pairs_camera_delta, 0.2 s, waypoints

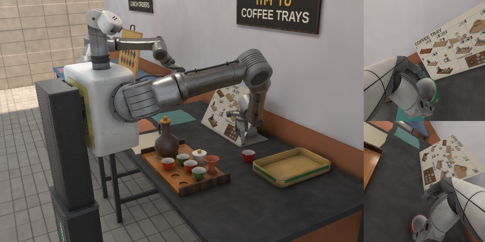R 277 81 1700, 5 93 36, 0 -36 93, 75, tips 11 5 134, 26 97 136, 7 96 135, -11 43 71. L -16 -194 1977, 5 93 36, -70 29 -65, 49, tips 13 -17 134, 26 -82 136, 7 -82 135, -11 -47 60. Base. Camera 828, -4 -93 -36

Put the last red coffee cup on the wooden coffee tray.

R: position x=+22 y=-2 z=+5 rotation rx=+0.3 ry=+4.4 rz=+1.3 grip=+1 thumb thumb_x=+0 thumb_y=+0 thumb_z=+0 index index_x=+0 index_y=+0 index_z=+0 middle middle_x=+0 middle_y=+0 middle_z=+0 ring ring_x=+0 ring_y=+0 ring_z=+0 | L: position x=+0 y=+0 z=+0 grip=-15 thumb thumb_x=+4 thumb_y=-10 thumb_z=-1 index index_x=-1 index_y=+5 index_z=-1 middle middle_x=+0 middle_y=+5 middle_z=-1 ring ring_x=+0 ring_y=+0 ring_z=+0 | base forward=+0 left=+0 turn_left=+0.0
